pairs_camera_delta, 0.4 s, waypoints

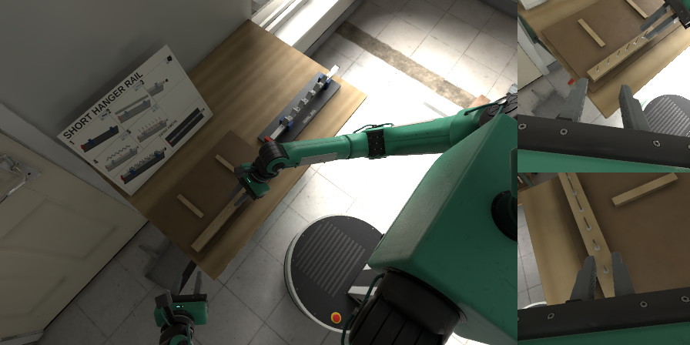R -76 87 976, -57 63 53, -59 -76 28, 20. L -177 268 762, -4 -45 89, 100 -4 2, 40. Base. Camera 1006, 0 -35 -94

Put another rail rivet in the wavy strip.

R: position x=+1 y=+1 z=+2 grip=-20 | L: position x=+0 y=+0 z=+0 | base forward=+0 left=+0 turn_left=+0.0
